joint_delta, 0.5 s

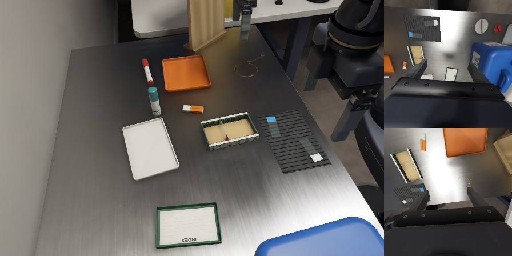R joints 10 20 0 73 -18 83 -7, 487 -364 213, 1 3 -100, -2 -100 -3, 96. L joints -37 28 -4 70 -14 93 36, 443 36 289, -1 -1 -100, -3 100 -1, 103. Torso joints 431. Camera 675 341 627, -4 -65 -76, -99 11 -4

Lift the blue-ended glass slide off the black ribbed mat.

R556436505613655407539434 L506527488542590429660430
